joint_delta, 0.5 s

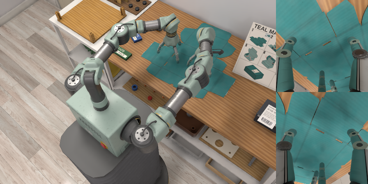R joints 98 4 -110 39 -101 101 -3, 660 -91 57, -1 0 -100, -100 -6 1, 142, tips 0 -82 147, 71 41 147, -71 41 147. L joints 95 13 -98 54 -116 105 10, 639 114 52, 0 0 -100, 100 6 0, 142, tips 0 82 147, 71 -41 147, -71 -41 147. Torso joints 313. Base. Camera -248 -616 1346, 35 45 -83, 67 -74 -12

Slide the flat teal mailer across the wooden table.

R473490498469498478475500 L480471498449496485507500 B500500500
